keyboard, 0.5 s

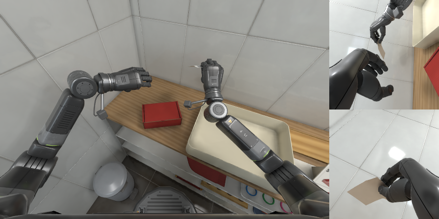R 176 325 515, 0 24 97, -1 -97 24, 0, tips 16 44 123, 21 55 125, 5 55 124, -12 52 121, -27 53 109. L -91 356 424, 27 69 67, -93 36 0, 34, tips 15 -22 124, 21 -71 125, 4 -72 125, -12 -72 122, -28 -74 109. Base. Head 0 50. Camera 1451, 0 77 64, 100 0 0

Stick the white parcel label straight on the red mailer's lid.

R> d3 L> d3 B 4 14 1.1
